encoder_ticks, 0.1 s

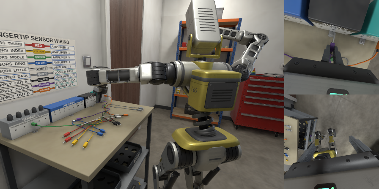R joints 151 48 -108 114 -42 100 -115, 290 -180 352, 0 0 -100, 0 -100 0, 110. L joints 65 77 -70 86 68 -78 68, 451 537 50, 16 25 -95, 84 -55 0, 12. Torso joints 374. Base. Camera -596 425 388, 94 -20 -27, -20 -98 4
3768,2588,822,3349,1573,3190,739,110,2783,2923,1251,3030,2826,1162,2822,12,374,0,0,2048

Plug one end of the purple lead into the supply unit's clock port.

3768,2588,822,3349,1573,3190,739,110,2784,2923,1251,3031,2826,1161,2823,0,374,0,0,2048
